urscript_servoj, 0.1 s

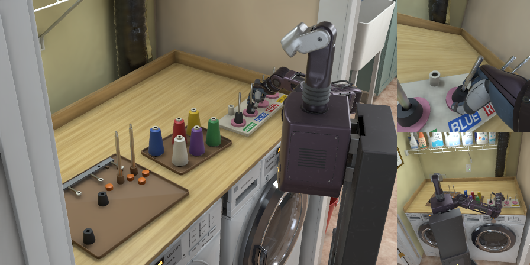R joints 124 129 -120 94 57 -47 52, 257 -637 54, 36 12 -93, 37 -93 2, 30, tips 12 11 104, 12 69 105, 5 36 61, -8 34 53, -18 33 48. Torso joints 829. Base. Camera 107 1213 1054, 16 -84 -52, -98 -19 0
servoj([2.1611, 2.2431, -2.0940, 1.6350, 0.9953, -0.8267, 0.9005])
rq_move(162)
set_thumb([0.012, 0.011, 0.104])
set_index([0.012, 0.069, 0.105])
set_middle([0.005, 0.036, 0.061])
set_ring([-0.008, 0.034, 0.053])
set_little([-0.018, 0.033, 0.048])
set_torso([0.829])
set_base([0.000, 0.000, 0.0000])

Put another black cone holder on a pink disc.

servoj([2.1521, 2.2409, -2.0758, 1.6428, 1.0020, -0.8389, 0.9004])
set_index([0.012, 0.068, 0.105])
set_middle([0.005, 0.036, 0.063])
set_ring([-0.008, 0.034, 0.055])
set_little([-0.017, 0.033, 0.049])
set_base([0.000, 0.000, 0.0003])
